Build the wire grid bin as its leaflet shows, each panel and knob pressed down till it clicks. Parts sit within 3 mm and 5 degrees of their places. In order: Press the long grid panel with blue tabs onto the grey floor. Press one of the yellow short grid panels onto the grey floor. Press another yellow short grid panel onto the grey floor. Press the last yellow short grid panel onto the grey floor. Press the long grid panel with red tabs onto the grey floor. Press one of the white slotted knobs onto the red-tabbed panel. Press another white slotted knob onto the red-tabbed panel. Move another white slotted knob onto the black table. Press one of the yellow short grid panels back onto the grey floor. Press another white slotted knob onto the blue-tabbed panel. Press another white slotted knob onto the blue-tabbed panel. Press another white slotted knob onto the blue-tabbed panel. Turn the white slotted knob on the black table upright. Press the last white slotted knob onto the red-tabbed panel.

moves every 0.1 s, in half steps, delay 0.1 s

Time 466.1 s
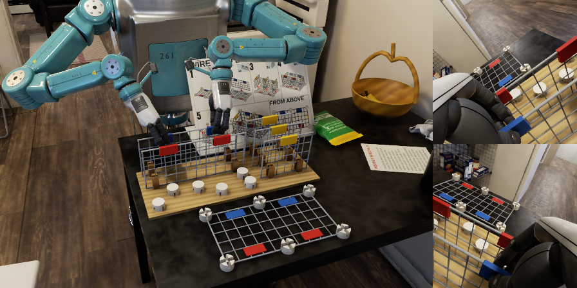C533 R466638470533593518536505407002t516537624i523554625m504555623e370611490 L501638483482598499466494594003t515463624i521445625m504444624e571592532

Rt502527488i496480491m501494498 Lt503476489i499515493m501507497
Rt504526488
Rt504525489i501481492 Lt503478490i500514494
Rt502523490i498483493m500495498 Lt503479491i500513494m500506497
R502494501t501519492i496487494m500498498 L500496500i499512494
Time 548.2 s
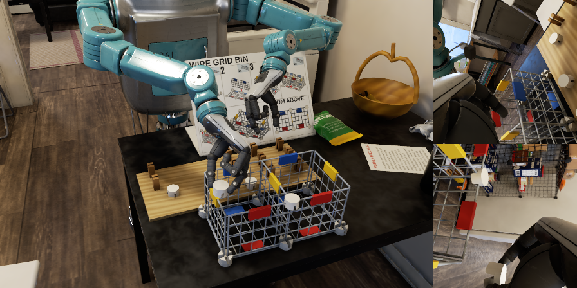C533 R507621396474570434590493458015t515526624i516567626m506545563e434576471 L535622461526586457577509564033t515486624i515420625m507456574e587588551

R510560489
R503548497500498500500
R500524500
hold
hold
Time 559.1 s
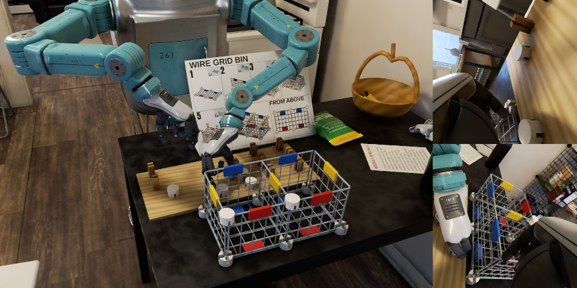C533 R480622439500600501596501474033t515513624i515580625m506543574e390578470 L507659450524586456579509561029t515483624i515423625m507456574e566593529

L500524500i500505500e492512499
L498522499t500497500i500505500
L500516500t500497500i500505500
Lt500496500i500505500
Li500505500
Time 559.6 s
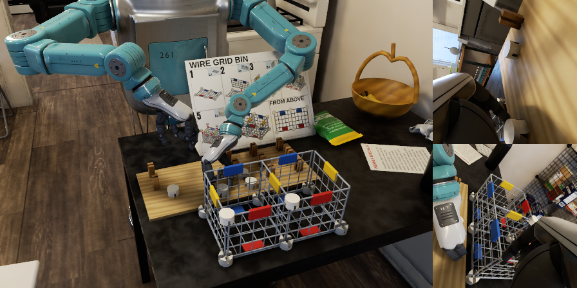C533 R480622439500600501596501474033t515513624i515580625m506543574e390578470 L506664450525586455578509562021t515479624i515430625m507456574e565597529

L500500500t500496500i500505500
Lt500499500i500502500
Lt501493499i502508498m500500498
Lt501487497i502513496m500500497
Lt501485496i502515495m500500497
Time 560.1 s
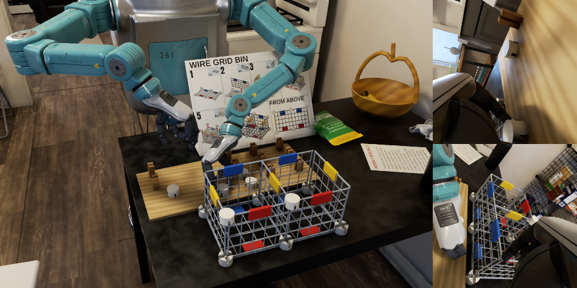C533 R480622439500600501596501474033t515513624i515580625m506543574e390578470 L507664449525586455578509562016t515477624i516434625m507456573e565597529

Lt502483496i502515496m500500497
L500496500m500500497
L500474500m500500497
L500448500t501484496m500500497
L501418498
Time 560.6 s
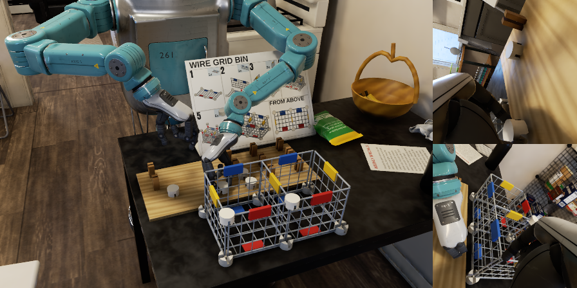C533 R480622439500600501596501474033t515513624i515580625m506543574e390578470 L506661449525586455578509562015t515475624i516434625m507456568e565596529

L500400500m500500497
L503396499e515424495
L508406496500498500500i502515495m500500497e511428498
L531418484500492500500
L559430472502484501500
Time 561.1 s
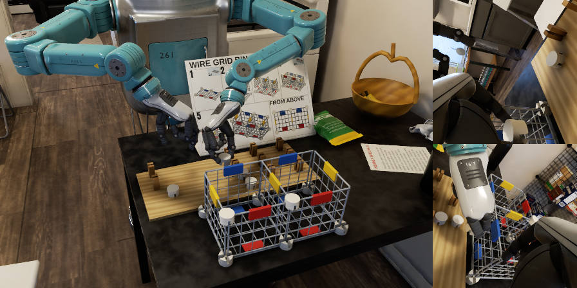C533 R480622439500600501596501474033t515513624i515580625m506543574e390578470 L508637449525586455578510562015t515475624i516435625m507456564e569579528

L579442463502480501500m500499499
L588450457501478498500
L595458456501476498500
L597464456500476500500
L599470455500476500500e504482506
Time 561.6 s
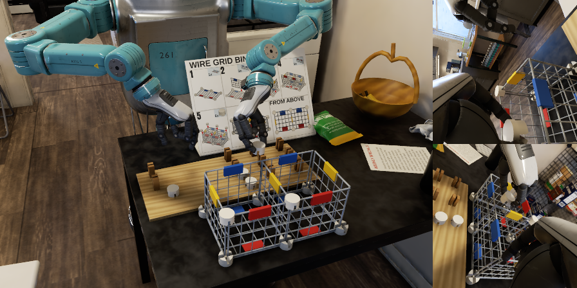C533 R480622439500600501596501474033t515513624i515580625m506543574e390578470 L530623439534586462564509576016t515475624i516435625m507455563e573569531

L600474453498476499500e498484499
L598478453498476499500
L600480453500474500500
L602486454500474500500
L600494453498476499500
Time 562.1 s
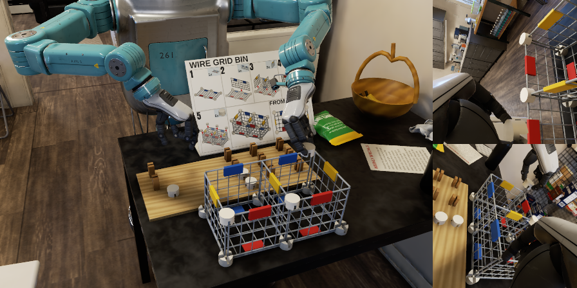C533 R480622439500600501596501474033t515513624i515580625m506543574e390578470 L557617428541586470546509588016t515475624i516435625m507455563e572567531

L597506454499476497500
L590518458501478498500
L562538469500484500500
L534556483498490499500
L513560492
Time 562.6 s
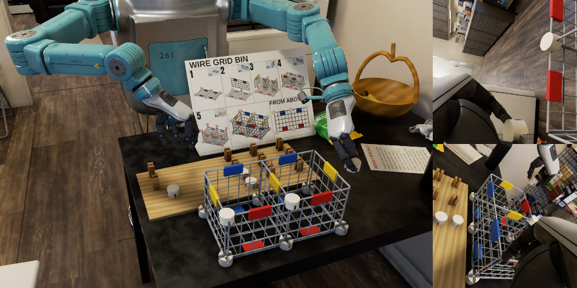C533 R480622439500600501596501474033t515513624i515580625m506543574e390578470 L578622418545586478529509595016t515475624i516435625m507455563e563573523

L505554498
L500534500
hold
hold
hold
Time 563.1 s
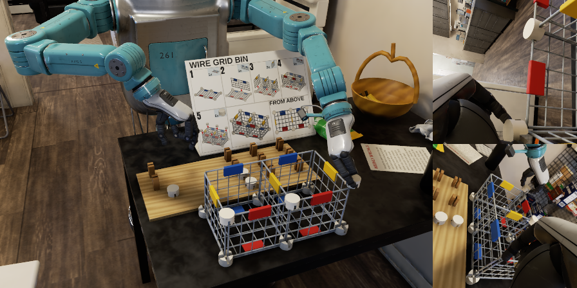C533 R480622439500600501596501474033t515513624i515580625m506543574e390578470 L579631418546586478528509595016t515475624i516435625m507455563e561579522

L498502499t503484496
L497504497503500499500
L497508497504500499500
L498510499
L500512500
L500510500
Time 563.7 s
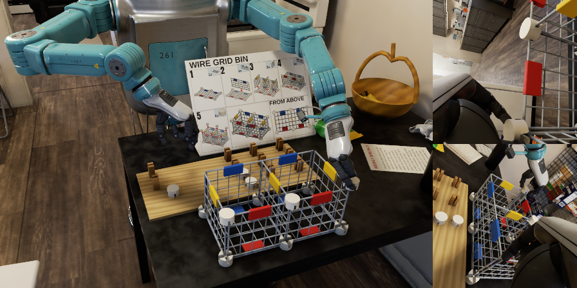C533 R480622439500600501596501474033t515513624i515580625m506543574e390578470 L579632418547586480528507596016t517476624i516435625m507455563e558580520

L500512500
L500516500
L500512500t501485496i502515496
L500508500
L500508500
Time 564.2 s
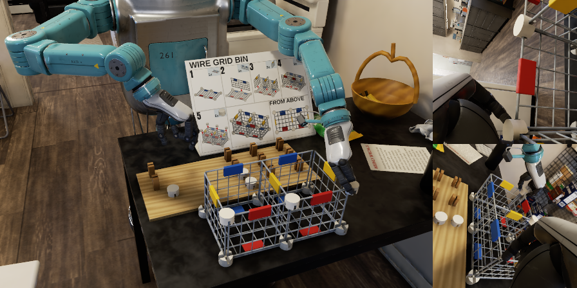C533 R480622439500600501596501474033t515513624i515580625m506543574e390578470 L579635417547586480528507596016t516475624i515434625m507455563e557582520

L500512500
L500516500
L500520500
L500524500
L500526500
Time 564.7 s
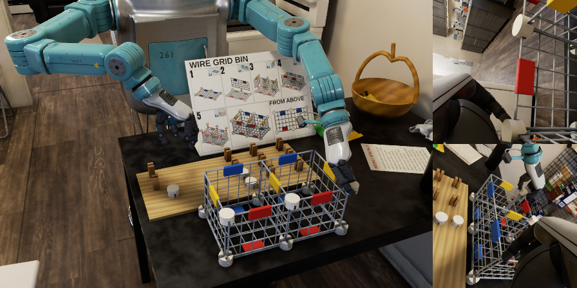C533 R480622439500600501596500474033t515513624i515580625m506543574e390578470 L579636417547586479528508596015t514475624i515434625m507455563e557583520

L502530501
L502530501
L501530503
L501526503
Lt505488498
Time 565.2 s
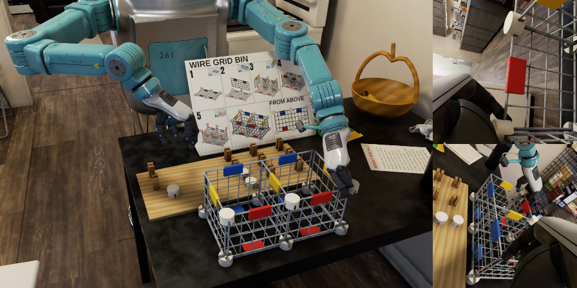C533 R480622439500600501596501474033t515513624i515580625m506543574e390578470 L579640418547586480528507596007t514470623i516441624m507455563e555585519

hold
L498510499t506490498
L498508499
hold
L498506499t507486496i501512496
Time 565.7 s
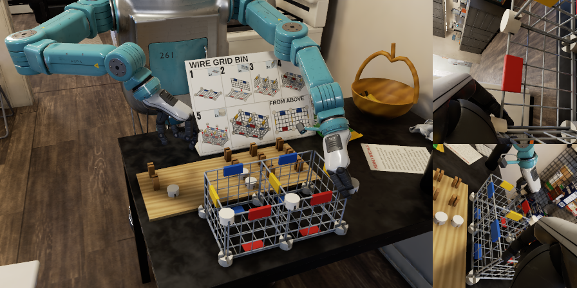C533 R480622439500600501596501474033t515513624i515580625m506543574e390578470 L579641418546586479529507595005t513468622i516442624m507455563e555586519

L498502499t508485496i502513495
L498496499
L499492497498498499500i502513495
L499488497
L499482497
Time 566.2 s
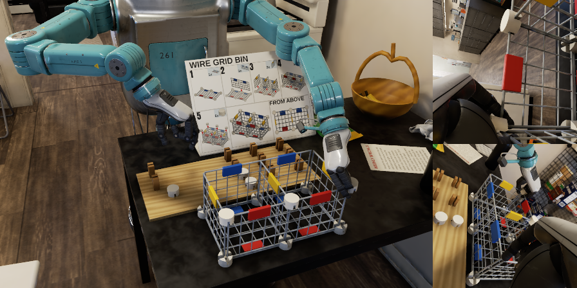C533 R480622439500600501596501474033t515513624i515580625m506543574e390578470 L579640418546586479530507595003t514466622i517443623m507455563e556585520

L501480498e504482499
L503482499496496501500e508482501
L503484499
L500486500
L500494500
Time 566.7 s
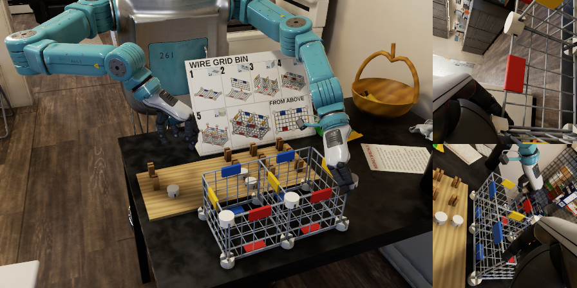C533 R480622439500600501596501474033t515513624i515580625m506543574e390578470 L579637418546586478529509595003t515466622i516443623m507455563e559582521

L501502498
L501508498
L498510499
L496510499
L499508497
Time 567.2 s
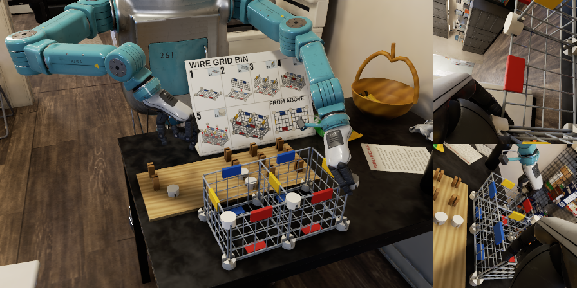C533 R480622439500600501596501474033t515513624i515580625m506543574e390578470 L579638418546586478529509595003t515466622i516443623m507455563e559583521

L499508497
L500510500t507486495
L498510499
L500512500
L500514500
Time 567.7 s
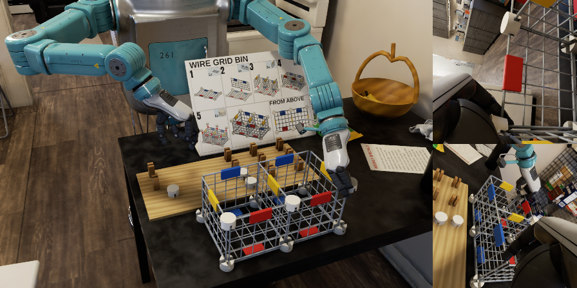C533 R480622439500600501596501474033t515513624i515580625m506543574e390578470 L579640418546586477529510595002t515466622i516443623m507455563e557584520

L500514500
hold
L500514500
hold
Lt507486495
L500510500t508481493i503516493
L500506500
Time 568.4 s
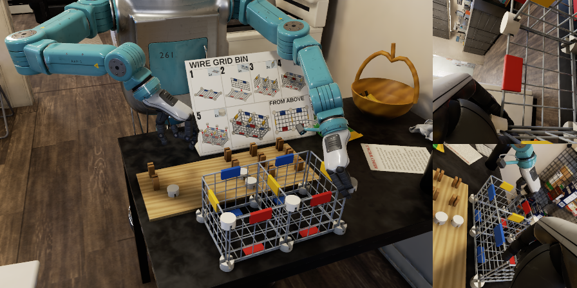C533 R480622439500600501596501474033t515513624i515580625m506543574e390578470 L579641418546586477529510595002t515466622i516444623m507455563e557585520

L500502500500496500500i503517493
L498496499
L498492499
L498488499498498499500
L500484500
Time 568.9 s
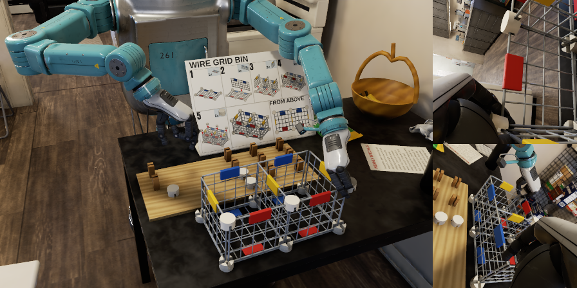C533 R480622439500600501596501474033t515513624i515580625m506543574e390578470 L579640418546586477529510595000t517465622i519444623m507455563e558584521

L500482500
L500482500
L500486500497498501500
L500494500
L502504501
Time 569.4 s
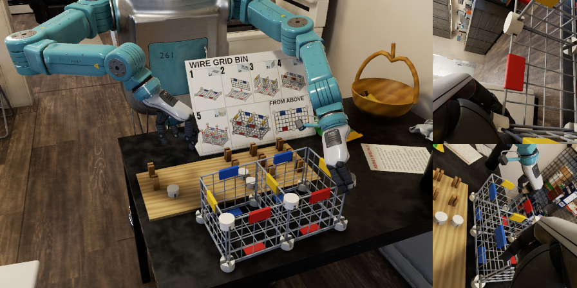C533 R480622439500600501596501474033t515513624i515580625m506543574e390578470 L578637418546585476529511595000t518465622i519444623m507455563e560582522

L502508501
L500510500
L498508499
L496510499
L498508499
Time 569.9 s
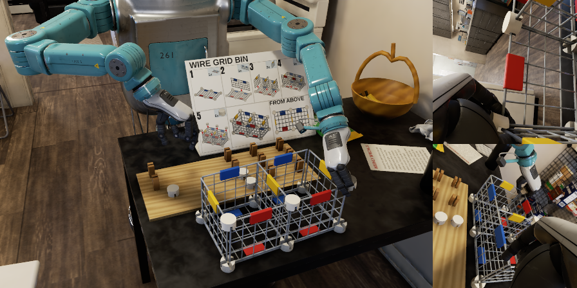C533 R480622439500600501596501474033t515513624i515580625m506543574e390578470 L579640418546585476529511595000t518464622i519444623m507455563e560584522

L498510499
L498512499
L498518499
L498522499
L497526501
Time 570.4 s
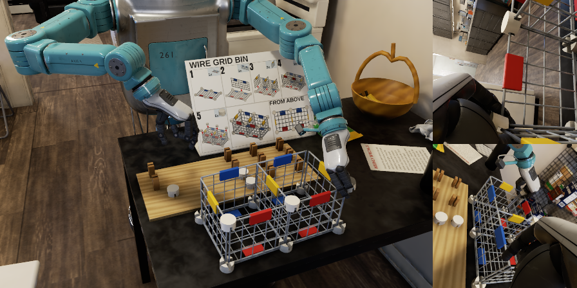C533 R480622439500600501596500474033t515513624i515580625m506543574e390578470 L579641418546585475529512595000t517464621i519445623m507455562e559585521

hold
L499526502t508482493
Lt501483494i501517492
hold
hold
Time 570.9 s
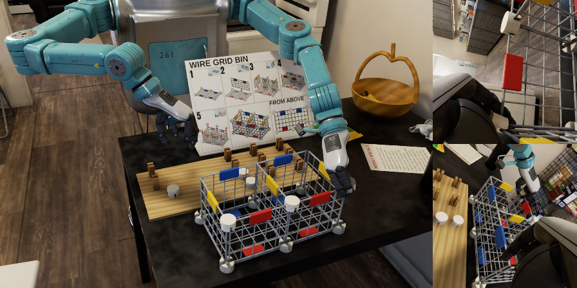C533 R480622439500600501596500474033t515513624i515580625m506543574e390578470 L579641418546585475529512595000t516464621i521446623m507454562e558585521

L497520501503498499500
L497512501
L497498501
L497482501t502483494
L496468501
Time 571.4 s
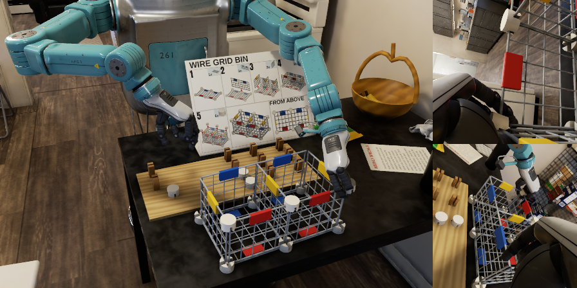C533 R480622439500600501596501474033t515513624i515580625m506543574e390578470 L579641418546585476528512595000t516464621i523447623m507455562e558585521

L496456501
L501458503
L503466503
Lt502483493
L497490501
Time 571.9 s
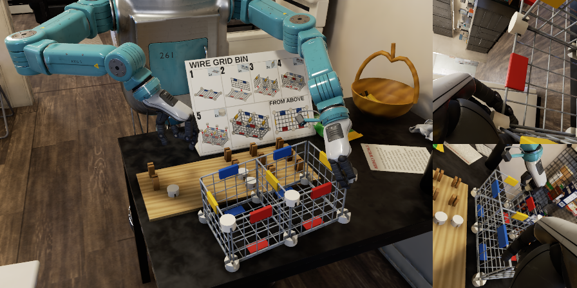C533 R480622439500600501596501474033t515513624i515580625m506543574e390578470 L579633417547585476528511595000t517464622i523447623m507455562e561581522

hold
hold
L499498502501502503500
hold
L499500504t503483494
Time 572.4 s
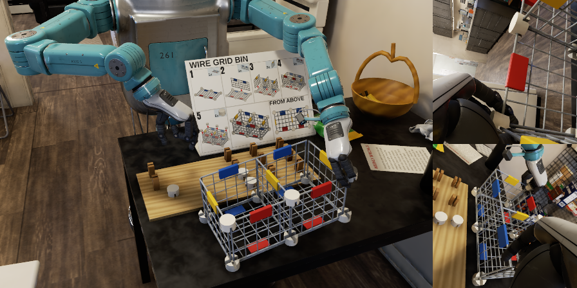C533 R480622439500600501596501474033t515513624i515580625m506543574e390578470 L579633417547585476528511595000t517464621i523447623m507455562e561580522

L499502504499500504500e506494502
L498506506
L497508503499500504500
L497510503
L497510501t504482493
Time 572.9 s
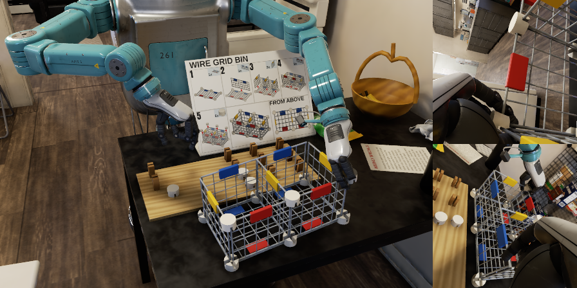C533 R480622439500600501596501474033t515513624i515580625m506543574e390578470 L579635418546586476527512595000t517464622i523447623m507455562e562580522

L497508501
L497508501
L497508501
L497508501
L497508501
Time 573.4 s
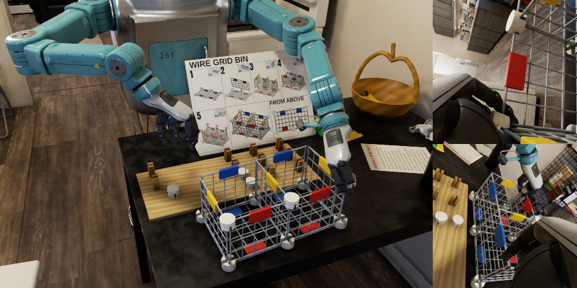C533 R480622439500600501596501474033t515513624i515580625m506543574e390578470 L579638418545586475528513595000t518464622i523447623m507455562e561582522

L497508501
L497508501
hold
hold
hold
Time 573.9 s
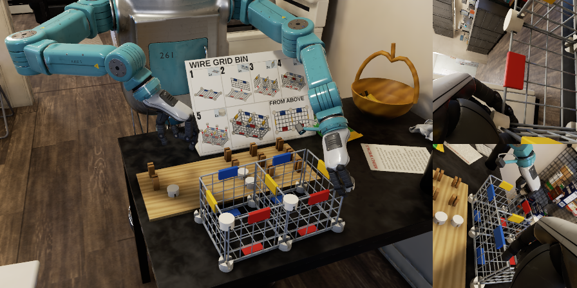C533 R480622439500600501596501474033t515513624i515580625m506543574e390578470 L579640418545586475528513595000t518464622i523447623m507455562e560584522

hold
Lt504484494
L499494502t504485494i496514492
L499490502t504486495i496514493
L499484502501498498500t504487495i498512494
L499484502i502511496
L497488501500498500500
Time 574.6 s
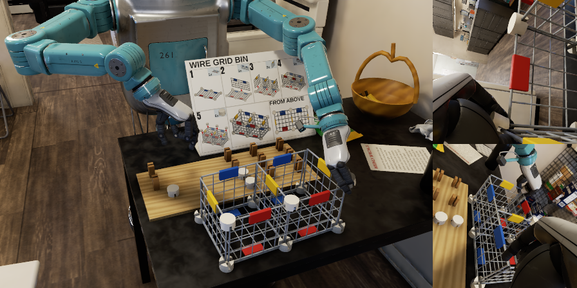C533 R480622439500600501596501474033t515513624i515580625m506543574e390578470 L579638418546585475528513595000t518465622i517445623m507454561e561583522

L499490502t504487496
L499488502
L499488502498498499500
L497488501i502511495
L497488501t503487495
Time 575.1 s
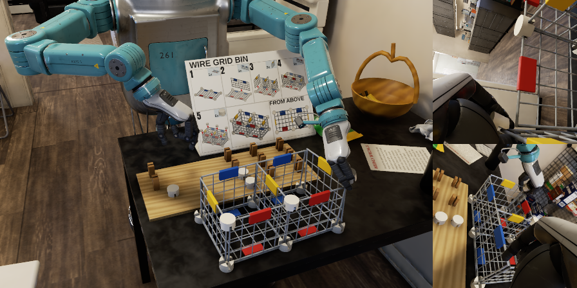C533 R480622439500600501596501474033t515513624i515580625m506543574e390578470 L579635418547585475527513595001t518465622i517445623m507454561e563581523

L498490499t503487496
L500496500t502488496
L498506499
L500512500
L498514499
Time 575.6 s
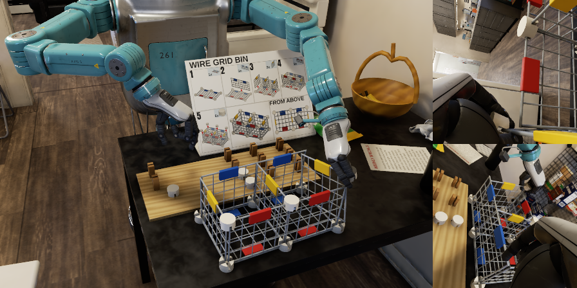C533 R480622439500600501596501474033t515513624i515580625m506543574e390578470 L578634418547585475527513595000t518465622i517445623m507455561e563580523

L500512500t501488496
L500512500
L500514500
L500514500
L500514500t500488496
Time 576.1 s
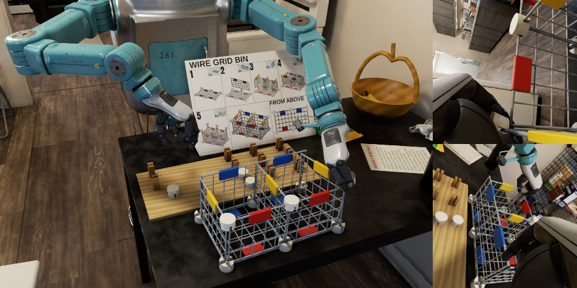C533 R480622439500600501596501474033t515513624i515580625m506543574e390578470 L578638418547585475527513595000t518465622i517445623m507454562e562582523

L502516501
L502518501
hold
hold
hold
L501514503
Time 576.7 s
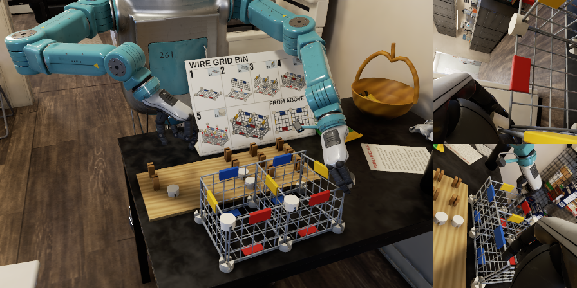C533 R480622439500600501596500474033t515513624i515580625m506543574e390578470 L578638418546585474527514595000t517464622i517445623m507454561e561583523

L501512503
L504508501t500488496i502511495
L504506501
L502504501
L502500501
